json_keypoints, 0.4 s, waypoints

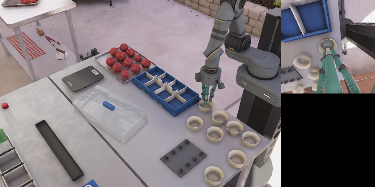R 298 -131 62, 0 0 -100, -87 -50 0, 26. Base. Camera 1218 541 1092, -44 -60 -66, -78 62 -5
{"arm": {"points": [298.2, -131.0, 181.9, 317.8, -119.5, 61.9, 277.9, -142.3, 62.0]}, "base": [0.0, 0.0, 0.000]}

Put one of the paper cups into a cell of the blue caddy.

{"arm": {"points": [298.2, -131.0, 171.9, 317.5, -119.6, 51.9, 278.2, -142.2, 52.0]}}
